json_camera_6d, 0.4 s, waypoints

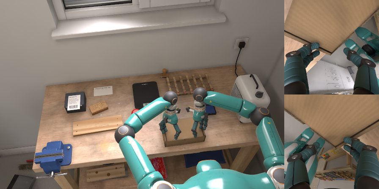R 314 201 1405, 9 86 51, 64 -44 63, 63, tips 0 -41 145, 12 38 146, -12 40 147. L 154 216 1402, 5 84 54, 70 35 -62, 62, tips 0 40 146, 12 -39 145, -12 -39 146. Base. Camera 2194, -4 -64 -77
{"right": {"position": [0.314, 0.201, 1.405], "rotation": [-0.765, -0.265, 0.587, 0.638, -0.442, 0.631], "gripper": 0.063, "thumb": [0.000, -0.041, 0.145], "index": [0.012, 0.038, 0.146], "middle": [-0.012, 0.040, 0.147]}, "left": {"position": [0.154, 0.216, 1.402], "rotation": [0.710, -0.410, 0.573, 0.702, 0.350, -0.620], "gripper": 0.062, "thumb": [0.000, 0.040, 0.146], "index": [0.012, -0.039, 0.145], "middle": [-0.012, -0.039, 0.146]}, "base": [0.000, 0.000, 0.000]}

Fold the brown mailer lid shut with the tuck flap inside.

{"right": {"position": [0.319, 0.183, 1.379], "rotation": [-0.766, -0.262, 0.587, 0.636, -0.441, 0.633], "gripper": 0.064, "thumb": [0.000, -0.041, 0.145], "index": [0.012, 0.041, 0.147], "middle": [-0.012, 0.039, 0.147]}, "left": {"position": [0.148, 0.202, 1.376], "rotation": [0.716, -0.395, 0.575, 0.696, 0.340, -0.633], "gripper": 0.063, "thumb": [0.000, 0.040, 0.146], "index": [0.012, -0.040, 0.147], "middle": [-0.012, -0.039, 0.147]}, "base": [0.000, 0.000, 0.000]}
